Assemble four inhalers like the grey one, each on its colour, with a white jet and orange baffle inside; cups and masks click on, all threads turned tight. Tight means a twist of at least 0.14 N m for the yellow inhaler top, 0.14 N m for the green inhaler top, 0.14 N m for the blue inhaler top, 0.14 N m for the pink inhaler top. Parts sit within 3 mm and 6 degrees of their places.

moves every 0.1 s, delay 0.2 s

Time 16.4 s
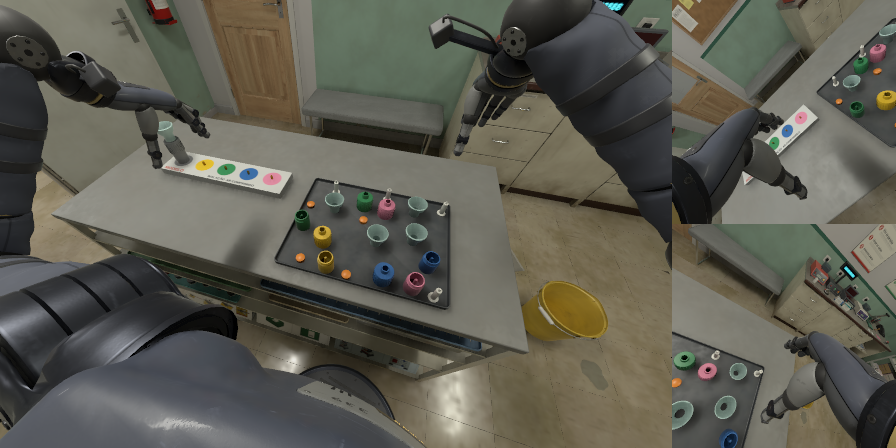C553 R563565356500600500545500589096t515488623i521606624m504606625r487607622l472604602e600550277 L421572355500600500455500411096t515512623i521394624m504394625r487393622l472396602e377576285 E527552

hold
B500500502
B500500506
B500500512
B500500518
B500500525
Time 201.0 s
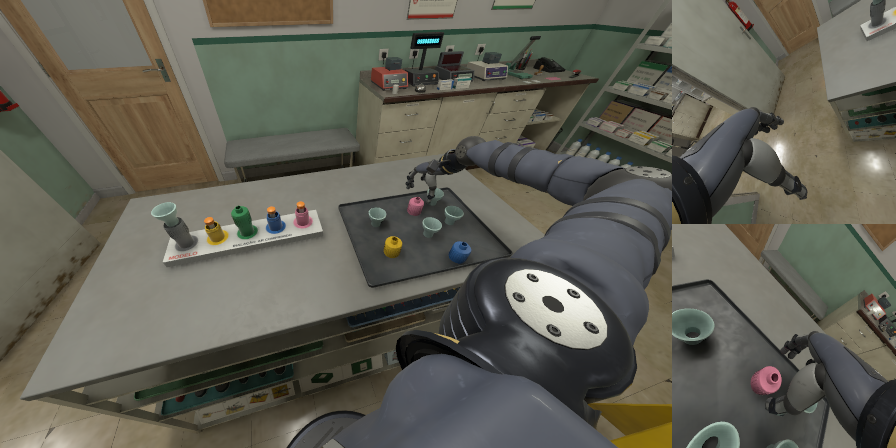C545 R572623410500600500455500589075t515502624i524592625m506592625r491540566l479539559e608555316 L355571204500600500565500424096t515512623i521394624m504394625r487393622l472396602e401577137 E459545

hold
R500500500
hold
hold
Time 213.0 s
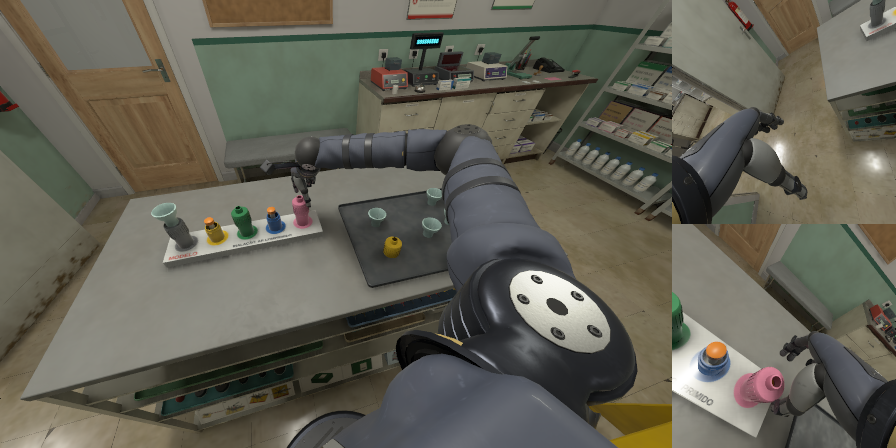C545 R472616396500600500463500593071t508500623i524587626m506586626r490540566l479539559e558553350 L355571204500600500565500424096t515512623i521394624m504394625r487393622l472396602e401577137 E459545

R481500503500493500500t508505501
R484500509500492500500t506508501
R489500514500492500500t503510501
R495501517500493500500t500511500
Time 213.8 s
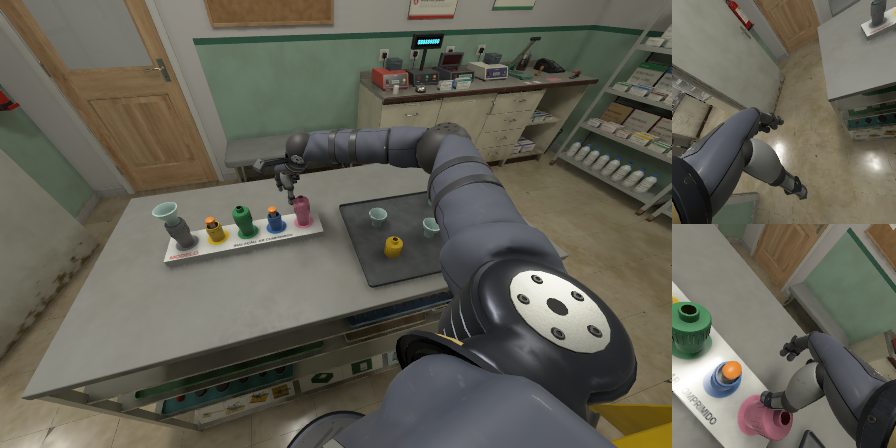C545 R463615402500600500443500582059t525513624i524587626m506586626r490540566l479539559e551553351 L355572204500600500565500424096t515512623i521394624m504394625r487393622l472396602e402577137 E459545

R520502498500492500500t489493500
R518503491500492500500t491488500
R513502484500492500500t496484500
R508501482500491500500t500484500 L500500498
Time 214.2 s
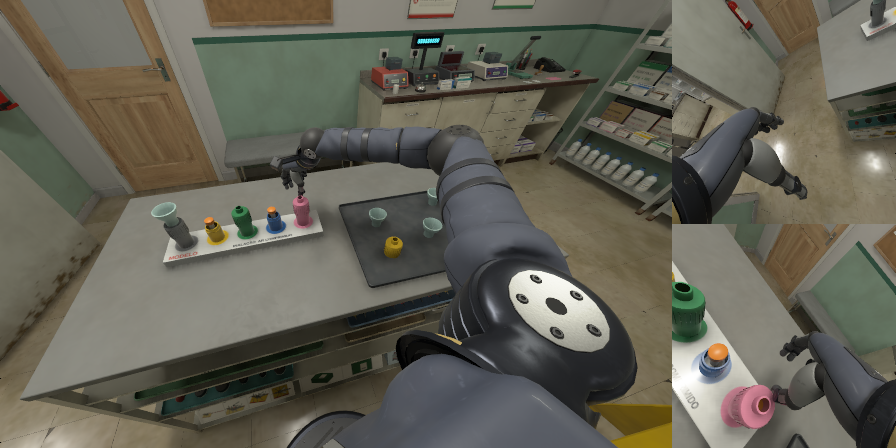C545 R470616402499600500433499574054t509517623i524587626m506586626r490540566l479539559e557554350 L355571204500600500565500424096t515512623i521394624m504394625r487393622l472396602e401577136 E459545

R510501490499492499500t504483500
R514502496499492499500t507480501 L500500498
R509501484500492500500t508489500e513498497
R500500471500491500500t504502501e511497497
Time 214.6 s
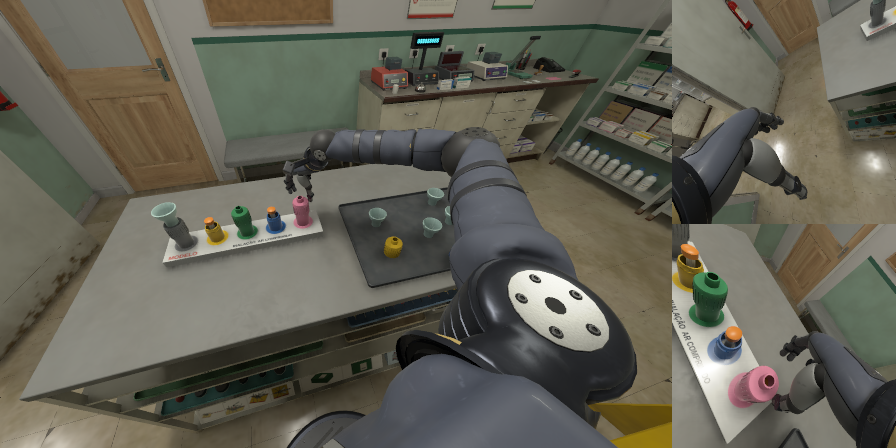C545 R474616399500600500425500566069t511503624i524587626m506586626r490540566l479539559e563555348 L355571204500600500565500424096t515512623i521394624m504394625r487393622l472396602e402577137 E459545

R496500477500481500500t503507501e506499499
R498500491500471500500
R500500500499466500500
R500500501499464500500e487514504
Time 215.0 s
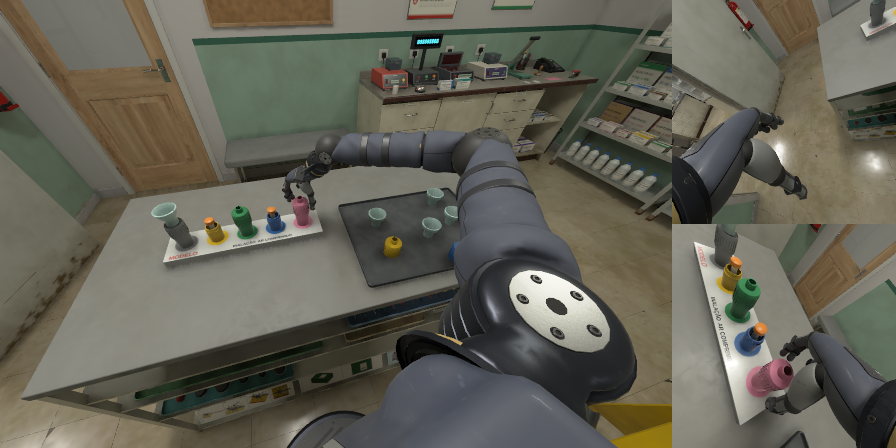C545 R473616391500600500410500544066t515506625i524587626m506586626r490540566l479539559e567554348 L355572204500600500565500424096t515512623i521394624m504394625r487393622l472396602e402577137 E459545

R500500501500468500500
R500500499500482501500
hold
hold
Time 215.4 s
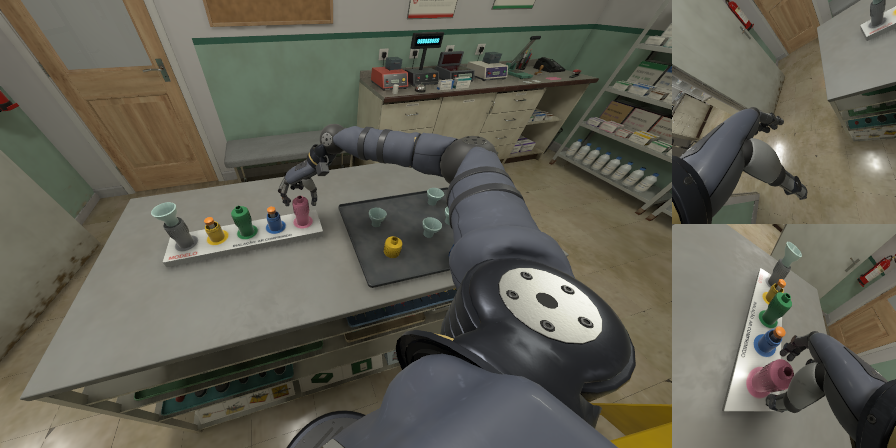C545 R473616391499600499400499503065t515507625i524587626m506586626r490540566l479539559e562559348 L355571204500600500565500424096t515512623i521394624m504394625r487393622l472396602e402577137 E459545

hold
R500500501
hold
hold
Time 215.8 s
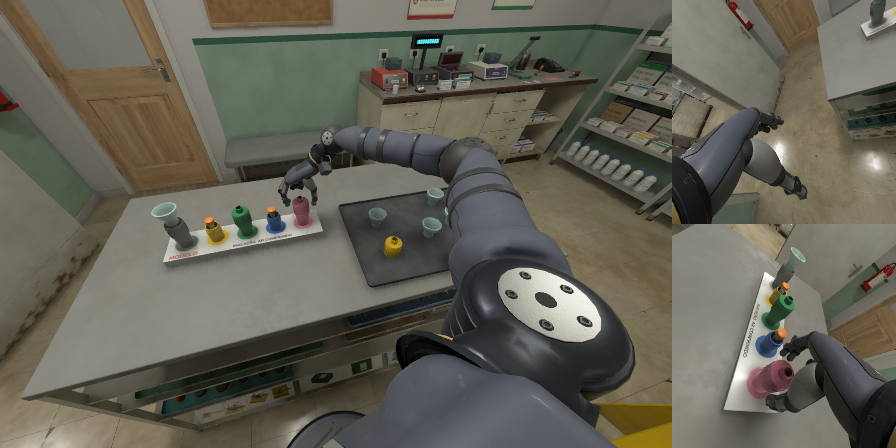C545 R473616391499600499400499503065t515507625i524587626m506586626r490540566l479539559e562559349 L355571204500600500565500424096t515512623i521394624m504394625r487393622l472396602e402577137 E459545

hold
hold
hold
hold
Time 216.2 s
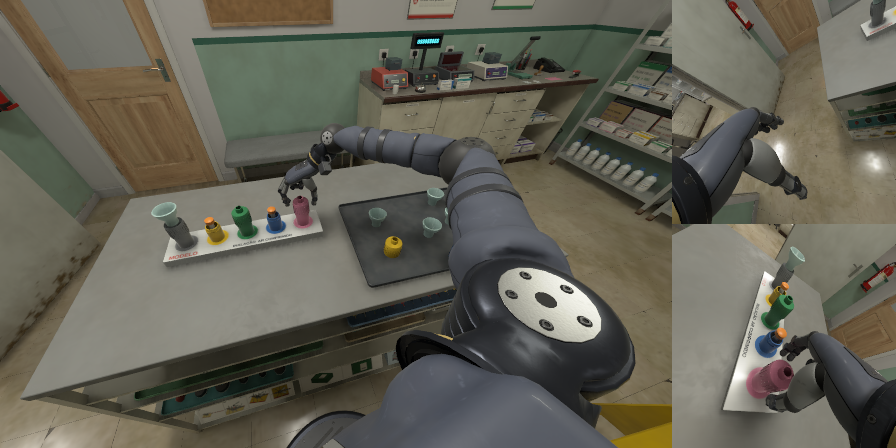C545 R473616391499600499400499503065t515507625i524587626m506586626r490540566l479539559e562559349 L355571204500600500565500424096t515512623i521394624m504394625r487393622l472396602e402577137 E459545

hold
hold
R501501501
hold
